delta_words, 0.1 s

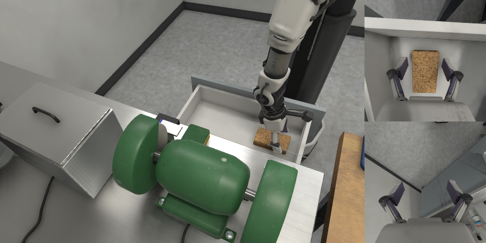R -144 343 1095, 0 100 0, 30 0 -95, 96. L 254 722 471, 30 94 -15, -45 0 -89, 79. Camera 1521, -8 78 62, 99 11 0

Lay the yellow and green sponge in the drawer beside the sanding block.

R right 1 up 1 tipaway 0 L right 1 up 42 tipaway 1 ccw 6 tipleft 2
